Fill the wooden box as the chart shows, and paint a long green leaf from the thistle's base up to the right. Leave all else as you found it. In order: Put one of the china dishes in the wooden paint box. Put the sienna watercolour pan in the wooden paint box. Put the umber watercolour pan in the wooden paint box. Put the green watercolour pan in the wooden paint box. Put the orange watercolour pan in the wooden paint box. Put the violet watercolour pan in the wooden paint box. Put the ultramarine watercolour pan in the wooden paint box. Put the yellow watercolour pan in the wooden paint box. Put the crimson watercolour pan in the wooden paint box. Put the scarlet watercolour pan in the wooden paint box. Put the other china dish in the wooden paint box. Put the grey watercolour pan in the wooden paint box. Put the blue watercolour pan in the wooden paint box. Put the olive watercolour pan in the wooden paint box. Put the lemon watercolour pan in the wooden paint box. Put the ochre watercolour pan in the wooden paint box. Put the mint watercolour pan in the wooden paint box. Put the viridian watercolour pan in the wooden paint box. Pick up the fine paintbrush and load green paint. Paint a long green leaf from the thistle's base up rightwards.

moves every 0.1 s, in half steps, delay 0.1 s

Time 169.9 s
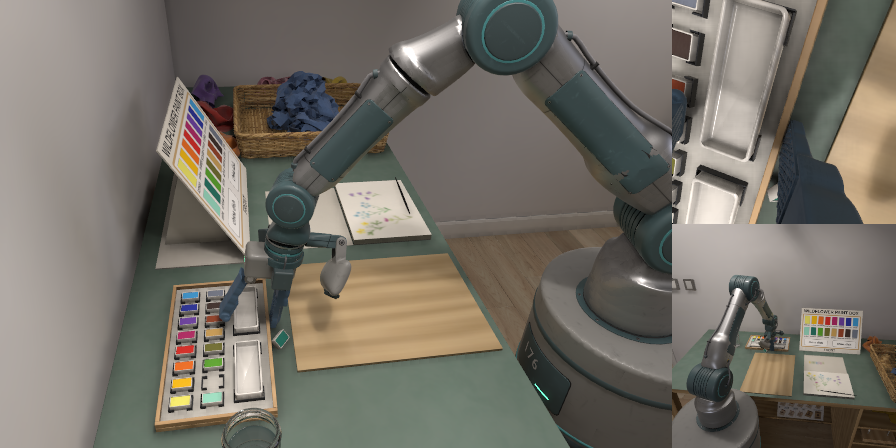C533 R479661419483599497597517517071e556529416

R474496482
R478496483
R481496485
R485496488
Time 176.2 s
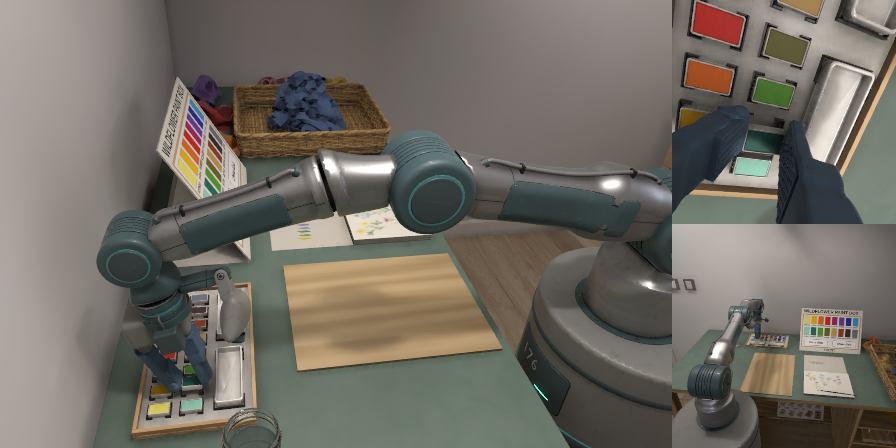C533 R458657383523597504596477516028e535573395

hold
hold
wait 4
R504500502
R504504504
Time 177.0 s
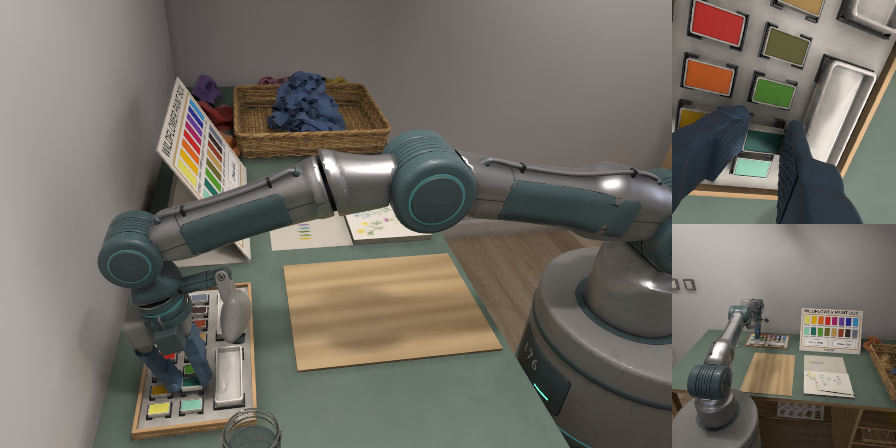C533 R458657383523597504596477517028e535573395

R504506504
R504504502500502500500
hold
R504498500500500500500
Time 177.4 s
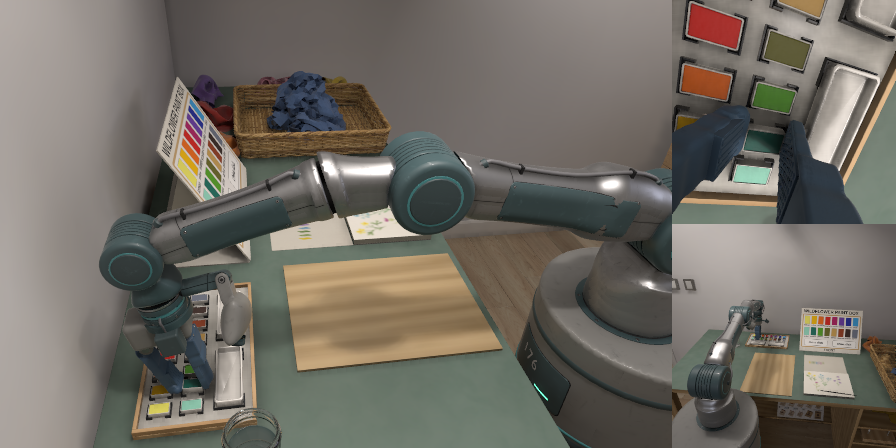C533 R458658383523597503596477516028e535574396

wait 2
R504498500500500500503
hold
R504490500
R504478500
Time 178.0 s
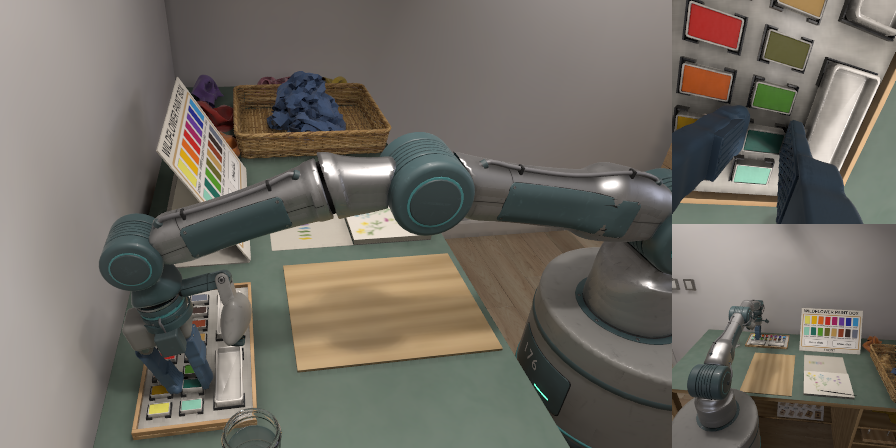C533 R458658383523597504596477516030e535574395

R510460510
R519442529
R534446557
R551470590
